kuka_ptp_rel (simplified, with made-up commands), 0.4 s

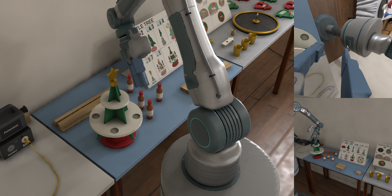R joints 24 33 103 1 85 -83, 380 -156 318, -60 28 -75, -62 42 66, 53. Torso joints 288. Base. Camera -177 644 1074, 43 -63 -65, -83 -56 0

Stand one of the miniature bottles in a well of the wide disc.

PTP_REL {A1 14.30, A2 5.93, A3 -1.72, A4 15.95, A5 -7.10, A6 -15.95}
